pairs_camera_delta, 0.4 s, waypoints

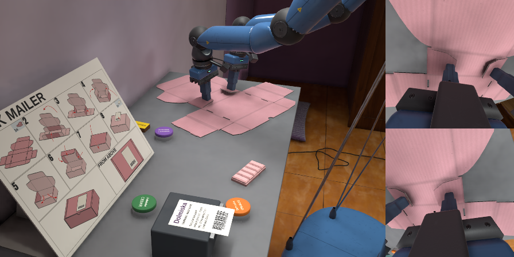R 147 -160 1459, -14 92 37, 70 -17 69, 0. L 49 -116 1373, 11 81 58, 70 -48 53, 0. Base. Camera 575, 1 -88 -47

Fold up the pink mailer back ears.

R: position x=+21 y=-56 z=-9 rotation rx=+4.7 ry=-1.5 rz=+2.7 | L: position x=-19 y=-38 z=-43 rotation rx=+3.6 ry=-2.2 rz=+4.2 | base forward=+0 left=+0 turn_left=+0.0
